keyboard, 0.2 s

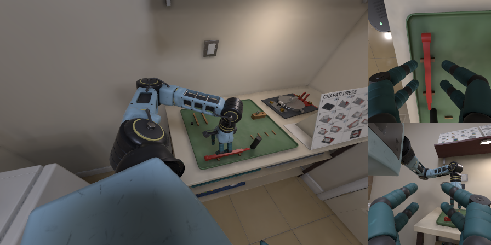R 189 442 -31, -45 -51 74, 87 -5 50, 36, tips 19 -26 131, 19 26 131, -19 26 131, -19 -27 131. L 162 489 318, 1 100 0, -19 0 98, 36, tips 19 26 131, 19 -26 131, -19 -26 131, -19 26 131. Base. Head 63 46. Camera 1412, 0 72 70, 100 0 0

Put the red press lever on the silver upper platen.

L> s1
